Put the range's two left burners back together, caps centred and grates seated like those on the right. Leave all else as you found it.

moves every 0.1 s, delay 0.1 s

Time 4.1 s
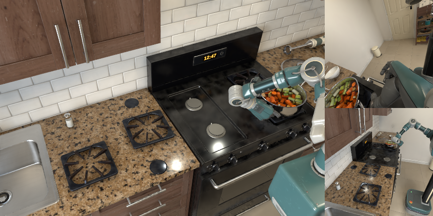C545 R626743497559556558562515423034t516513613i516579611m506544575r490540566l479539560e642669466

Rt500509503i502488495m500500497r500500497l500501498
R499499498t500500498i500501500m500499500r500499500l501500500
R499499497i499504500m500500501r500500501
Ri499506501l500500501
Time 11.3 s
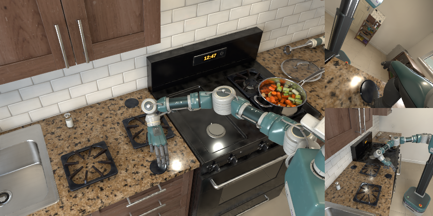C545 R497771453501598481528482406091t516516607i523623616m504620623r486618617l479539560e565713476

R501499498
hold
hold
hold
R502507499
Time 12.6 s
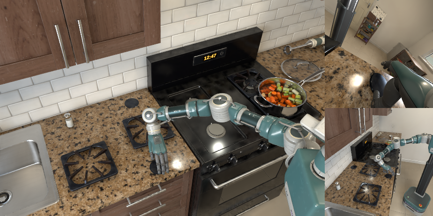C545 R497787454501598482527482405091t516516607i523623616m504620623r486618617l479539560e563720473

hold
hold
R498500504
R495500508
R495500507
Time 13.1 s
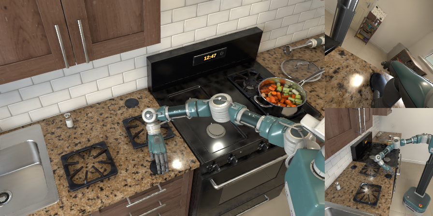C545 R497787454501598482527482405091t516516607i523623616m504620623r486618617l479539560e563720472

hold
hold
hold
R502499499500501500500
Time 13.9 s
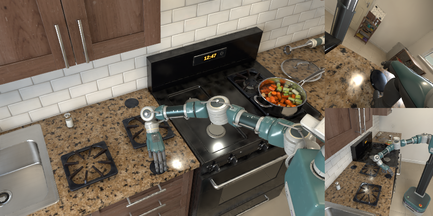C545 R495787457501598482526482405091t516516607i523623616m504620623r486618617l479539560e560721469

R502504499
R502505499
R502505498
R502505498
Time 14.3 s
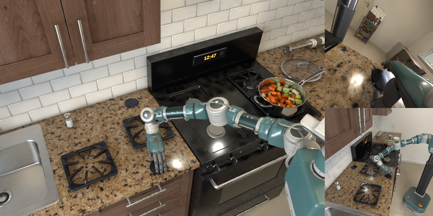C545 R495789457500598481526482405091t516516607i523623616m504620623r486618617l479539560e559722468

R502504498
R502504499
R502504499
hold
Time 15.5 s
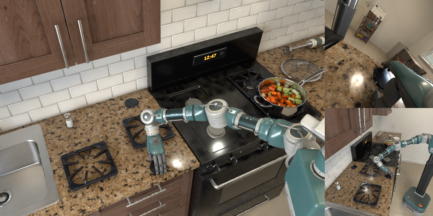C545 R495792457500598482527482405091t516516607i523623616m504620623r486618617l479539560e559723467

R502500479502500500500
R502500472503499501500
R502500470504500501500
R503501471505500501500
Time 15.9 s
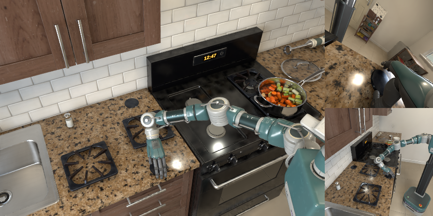C545 R495792450500599484527485405091t516515607i523623616m504620623r486618617l479539560e561723470

R504502474506500500500
R503502484
R502501493
hold
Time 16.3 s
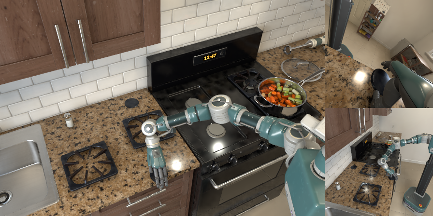C545 R496793441500600491527492404091t516515607i523623616m504620623r486618617l479539560e562721472

hold
Ri499493504m500490503r501490504
Ri499491505r500490504
Ri500491505m499490503r499490503
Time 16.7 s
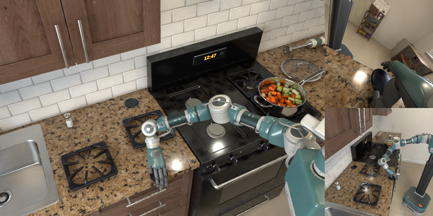C545 R496793441500600491527492404086t516515607i522619618m504615625r486612620l479539560e562721472

Ri501491505m499490502r499490503
Ri501490504m500490502r500490502
Ri500490504m500490501r501490502
Ri499490503m500490501r501490502
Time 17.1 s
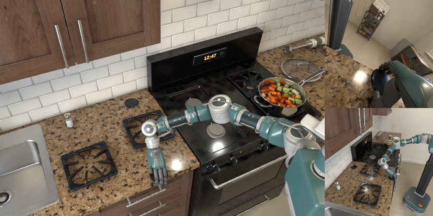C545 R496792441500600491527492404075t516515607i523606624m503604627r486601623l479539560e562721472

Ri499490503m500490501r501490501
Rm500490501r501490501
Ri499493502m501490501r501490501
Rr502490501
Ri499494501
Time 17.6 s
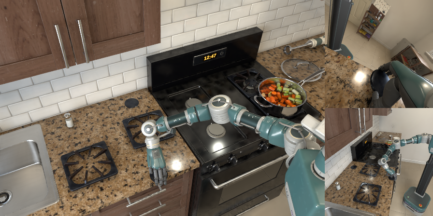C545 R496792441500600491527492404073t517513608i522602626m503599628r485596624l479539560e562721471

hold
R501495501
R501481501
R502464502
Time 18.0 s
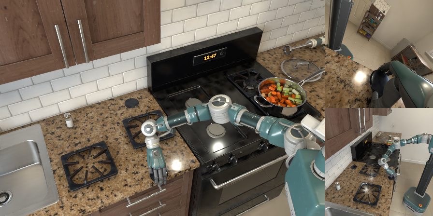C545 R496791441500600492527492404072t518512609i522600626m503598628r486595624l479539560e562721472

R504449504500500501500
R507452510500504500500
R510468517500510500500
R514486526499515499500m500495500
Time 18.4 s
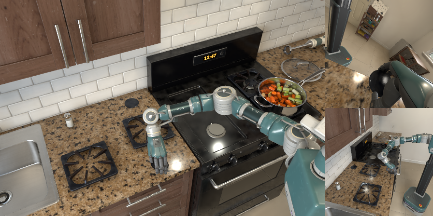C545 R497774444500600492524492403071t517512609i522600626m504595629r487591624l479539560e566713477

R517495534499518500500m500494500r501496500
R519499539499520500500i500495501r501495500
R520500541500521500500
R520500541500521499500
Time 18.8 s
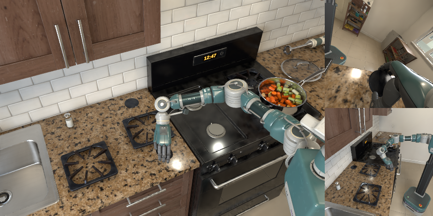C545 R504772458498600491499491400070t517512609i522599626m503594628r487589624l479539560e579711486

R520500541500520500500
R520500541499520500500
R520500541499520500500
R520500541500521500500
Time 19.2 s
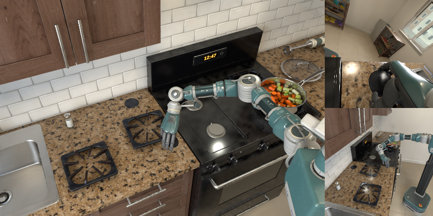C545 R512773475496599491471490405070t517512609i522599626m503594628r487589624l479539560e594710492

R520500541500521500500
R521500541500520499500
R520500541500520499500
R520500541500520500500
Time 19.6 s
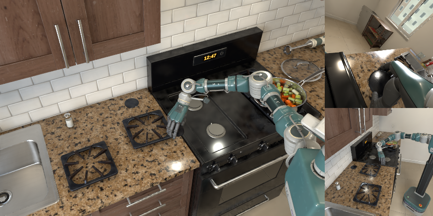C545 R519773493494599492445490417070t517512609i522599626m503594628r487589624l479539560e607707495

R520500542500521500500
R520500541500521500500
R520500541500520500500
R520500541500520500500
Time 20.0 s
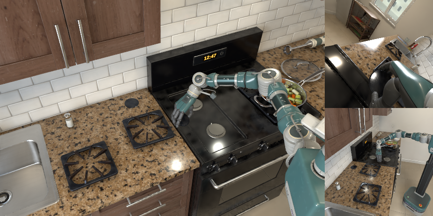C545 R527774510492599493424490436070t517512609i522599626m503594628r487589624l479539560e616705496

R520500541500520500500
R520500541500521499500
R520499541500521499500
R520499541500521500500
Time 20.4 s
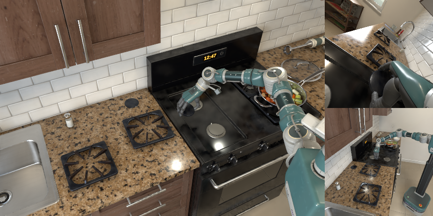C545 R535774527491599495409490461070t517512609i522599626m503594628r487589624l479539560e622703496

R520500541501520500500
R520500540501520500500
R519500539500520500500
R517502535500519500500
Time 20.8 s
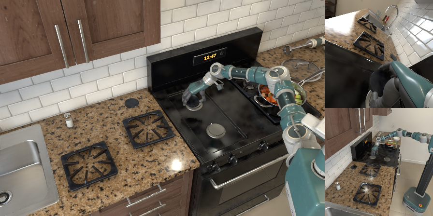C545 R542775544490599497401490488070t517512609i522599626m503594628r487589624l479539560e625702496

R514507528500516499500
R511514520501511499500
R507521512
R504520505501502500500
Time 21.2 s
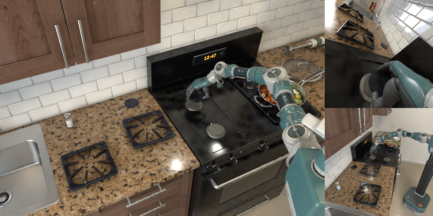C545 R548779555491600499401491507070t517512609i522599626m503594628r487589624l479539560e623703496

R502511500
hold
hold
hold
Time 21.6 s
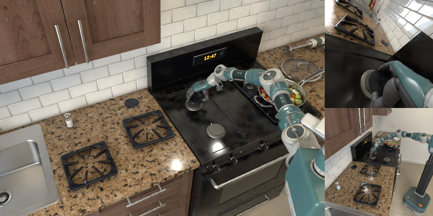C545 R548784556491600499401491508070t517512609i522599626m503594628r487589624l479539560e621705496

hold
hold
R500498497
R499498497
hold
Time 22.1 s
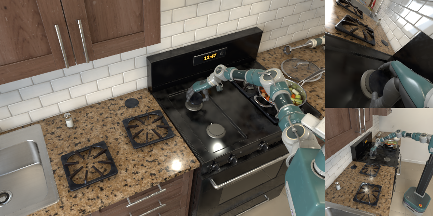C545 R548784556491600499401491508070t517512609i522599626m503594628r487589624l479539560e621705496

hold
hold
R501498498499500500500
R500500498496500500500
R498501497493500499500
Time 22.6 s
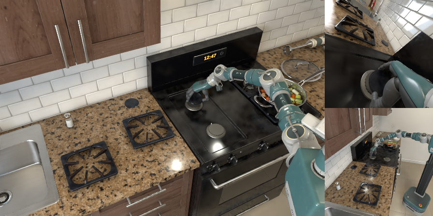C545 R548784556491600498401491508070t517512609i522599626m503594628r487589624l479539560e620705496

R497503497491500498500
R497503497491500498500
R497503498492500499500
R498502497493500499500
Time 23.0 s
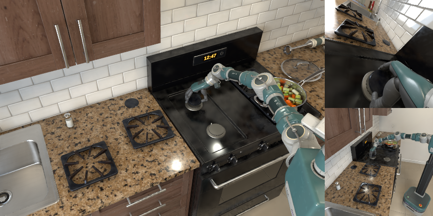C545 R546786555493599486401494509070t517512609i522599626m503594628r487589624l479539560e612711495

R499501496495500499500
R500500494497500499500
Re476518490
Re482514492
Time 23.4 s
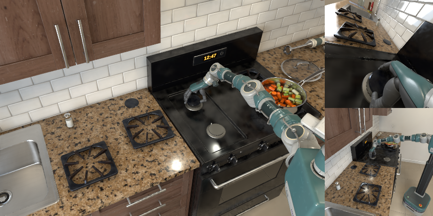C545 R545787555494598479401495509070t517512609i522599626m503594628r487589624l479539560e602718493

R503498495500500500500e484514494
R503498495e484514494
Re490510495
Rr501495500
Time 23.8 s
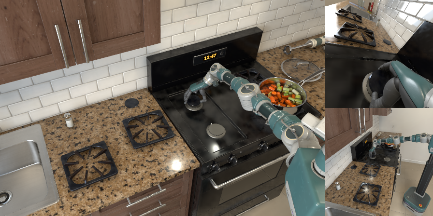C545 R545788555493597479401495509070t517512609i522599626m503594628r487589624l479539560e597721491

Rr501494500
R503497495r501493500
R503498495e506499501
R504499496502503501500e530494509
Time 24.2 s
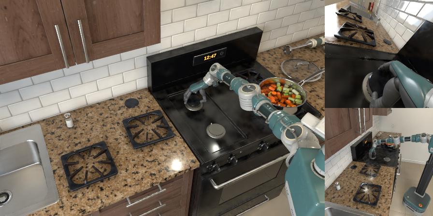C545 R545788555494598479401495509070t517512609i522599626m504594628r487589624l479539560e597721491

R504498494502506501500m500494500e546485512
R504495493503507502500
R503496492503508503500
R502498493504510503500
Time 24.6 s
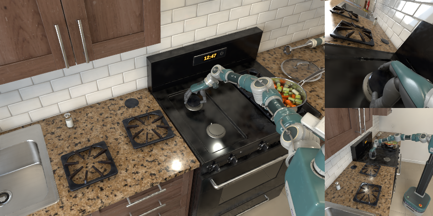C545 R545787555490598482402493516070t517512609i522599626m503594628r487589624l479539560e612716494

R502500495504510503500
R502502496
R501503498
R501505498
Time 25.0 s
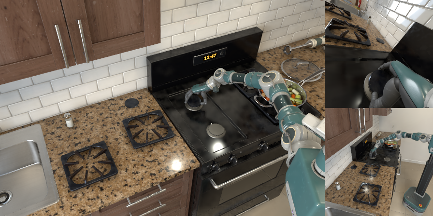C545 R545787554485598488404489526070t518511609i522599626m504593628r487588624l479539560e620708496

R501499498500500500500m500497500
Rr501494500
hold
hold
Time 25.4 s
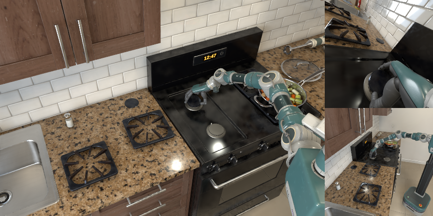C545 R545788554485598488404488526069t518511609i522599626m504593628r487587624l479539560e620708496

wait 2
R501499497499500499500t500501500i500499501m500507500r500507500
Ri501510497m500510499r500510499
Ri502510497m500510499r500510499
Ri502506498m501510498r500510498
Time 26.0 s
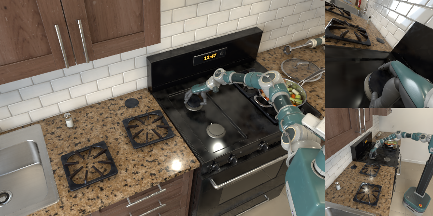C545 R545788554486598487404489526074t518511610i523602625m503599628r487593624l479539560e620708496

R501498498t500499500i501504498m501510498r500510498
Rt500499500i499505498m500510498r500510498
Rm500509498r499510497
Ri499504498m500508498r499508497
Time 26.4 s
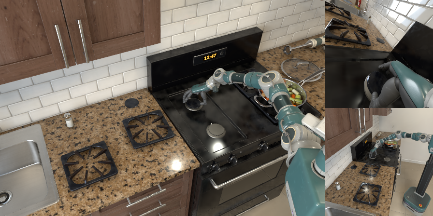C545 R545788554486598487404490526084t518511610i524608623m504612625r487606621l479539560e620708496

Ri499504498r500507498
Ri500506497
Ri500508496r500504499
Ri500506496
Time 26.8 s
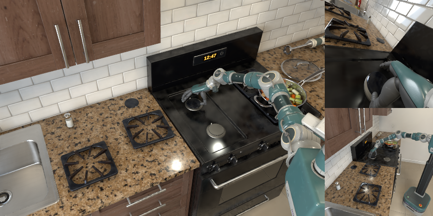C545 R545788554486598487404490526091t517511609i523615620m504620623r487616618l479539560e620708496

Ri500505497
Ri500504498
hold
R503499498
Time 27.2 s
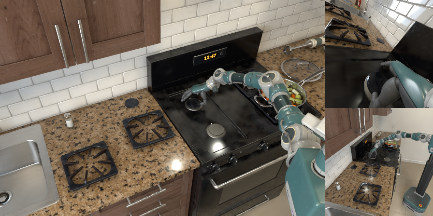C545 R545788554486598487404490526094t517511609i523621617m504620623r486618618l479539560e620708496

hold
hold
hold
R494496495501503501500
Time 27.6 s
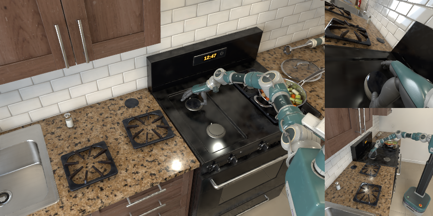C545 R546788554486598487404490526095t517511609i523623615m504620623r486618618l479539560e620708496

R486494492501506502500
R479493488502509504500
R476495486502510505500
R475499485503511504500
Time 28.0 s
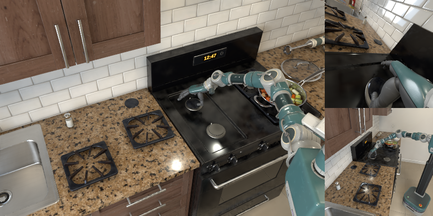C545 R539786551482598490407486534095t517511609i523623615m504620623r486618618l479539560e621706496

R476502487503511504500
R483508490
R493511495
R500509501
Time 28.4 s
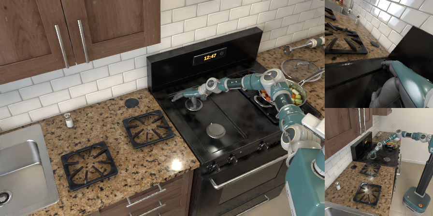C545 R531788547477597495412481544095t517511609i523623615m504620623r486618618l479539560e621705496

R503503505
R505499506
R505498506
hold
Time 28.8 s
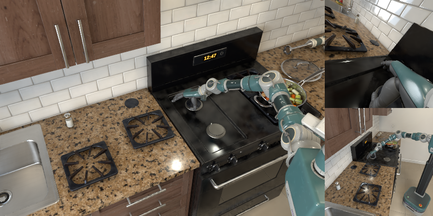C545 R531790549477597495412481544095t518511609i523623615m504620623r486618618l479539560e620708496

R502497500
R500487497
R499476496
R500469496
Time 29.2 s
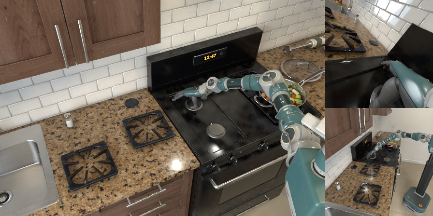C545 R532787550477597495412481544095t518511609i523623615m504620623r486618618l479539560e620707496

R501470497
R501480498
hold
hold
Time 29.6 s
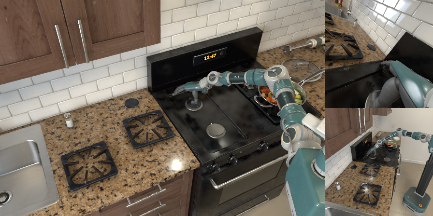C545 R532778549477597495412481544095t518511609i523623615m504620623r486618618l479539560e624701496

hold
hold
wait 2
R500498499
hold
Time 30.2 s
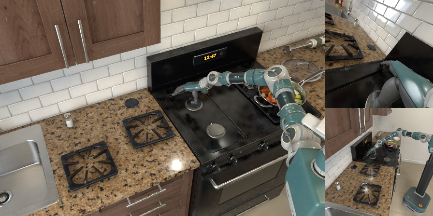C545 R532778549477597495412481544095t518511609i523623615m504620623r486618618l479539560e624701496

hold
R500499498
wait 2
Rt500500501i500499501
Rt498498505i500495503m500498500r500492503
Rt498490512i501489506m501494501r501457502
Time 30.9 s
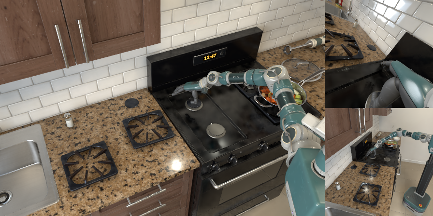C545 R531778549477597495412481544095t518511610i523623616m504620623r486618618l479539560e623701496

Rt499481513i501486507m502490502r503429478
Rt499481507i501489505m502489502r503438451
Ri500495502r507470449
Rt499495499r502493475
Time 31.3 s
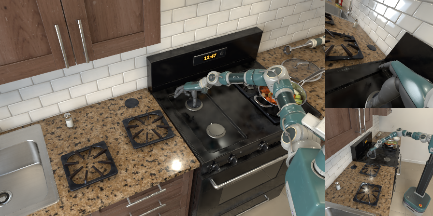C545 R531778549477597495412481544096t516491624i524607624m506608625r491542584l479539560e623701496

Rr499499491
Rt500499500r500500497
R500498498500501501500t500506502i500498501m500498500
R495494494498501502500t500512502i500492501m500493500
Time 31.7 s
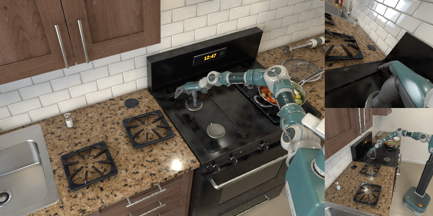C545 R531778549477597495412481544096t515488623i523605625m506606626r490540567l479539560e623701496

R488488489496501504500t500512501i500488501m500489500
R481483484495501506500t500510500i500489500m500489500
R478483481495502507500i500491500m500489500
R475484479495502507500i500490500m500488500
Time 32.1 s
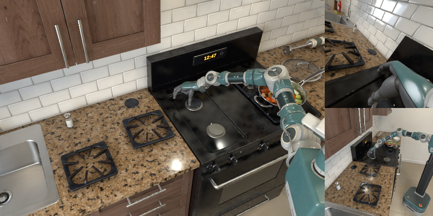C545 R526773545471595490414478546075t515503627i523591626m506594626r490540567l479539560e623701496

R474487479494501507500t500503499i500490500m500488500
R473490478493501508500t500509500i500491500m500488500
R474493478493502509500t500510500i500489500m500488500
R473496478493502509500t500508500i500488500m500487500
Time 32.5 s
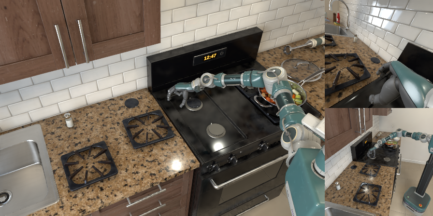C545 R515769537461591483418474550054t515509625i523579626m506579626r490540567l479539560e622703496

R473498477493502508500t500508499i500487499m500488499
R472500477493502508500t500510499i500493499m500494499
R473502477494502508500t500511500i500496500m500496500
R473505478494502508500t500511500
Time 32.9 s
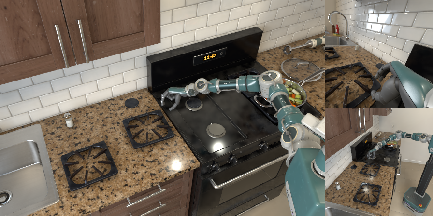C545 R503769528451584476422470555030t515520624i523566625m506566625r490540567l479539560e618708496

R475508479495502507500t500506499i500495499m500495499r500500499l500500499
R479512481496501504500t500501500i500499500m500499500l501500500
R484515484t500503500i500499500m500499500
R491511490500500501500t501514496i499495498m500495498r500501498l500500498
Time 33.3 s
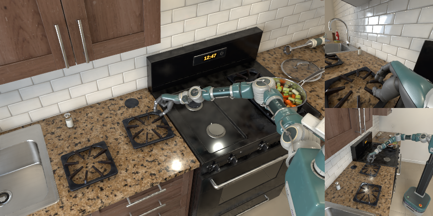C545 R493773521444578472426468559020t515527624i523563625m506563625r491540566l479539559e613715495

Rt500502500i500501500m500501500r499500500l499500500
Rm500503501l500500501
R501498498r500500501
Rt500497501
